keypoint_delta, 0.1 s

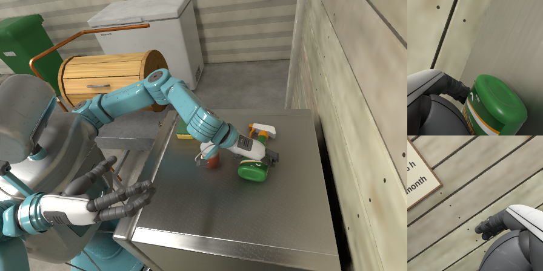R -192 316 233, 65 18 74, 76 -8 -64, 96, tips 15 -12 123, 21 106 124, 4 106 125. L 59 561 420, 13 93 35, -94 0 34, 96, tips 15 12 123, 21 -104 125, 4 -106 126. Camera 599, -12 71 69, 99 16 0

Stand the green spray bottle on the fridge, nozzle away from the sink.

R500500500 L505491521486511465486512465t500500500i500498499m500500500
